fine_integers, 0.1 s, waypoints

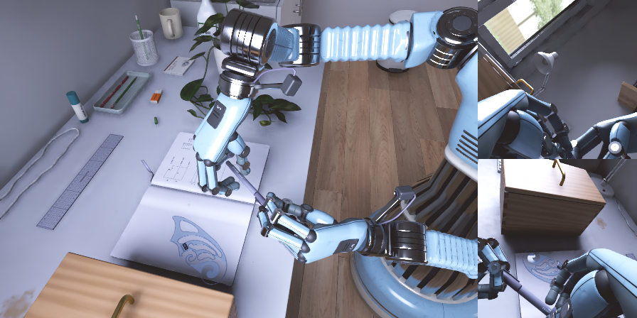R 650 -196 871, -45 10 -89, 89 8 -45, 15, tips 16 73 126, 25 105 127, 7 105 127, -9 63 66, -21 60 59. L 625 -110 868, 18 -98 2, -93 -18 -31, 0, tips 16 -85 124, 26 -93 128, 6 -94 128, -9 -63 65, -21 -61 57. Camera 821 144 1317, -32 -61 -73, -87 50 -4
64977,-19590,87135,-18634,-19637,3442,1512,1622,7326,12621,2535,10458,12721,708,10518,12698,-930,6310,6555,-2083,5977,5886,62500,-10985,86831,11850,-13548,15779,0,1551,-8526,12379,2601,-9337,12780,591,-9401,12814,-932,-6264,6463,-2074,-6086,5667

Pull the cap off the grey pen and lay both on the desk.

64968,-19553,87103,-18623,-19644,3397,1584,1622,7337,12621,2533,10452,12721,706,10528,12691,-942,6312,6793,-2044,6098,6006,62507,-10973,86835,11851,-13552,15659,9,1554,-8437,12375,2483,-9141,12781,599,-9268,12723,-1022,-6303,6517,-1962,-6076,5763
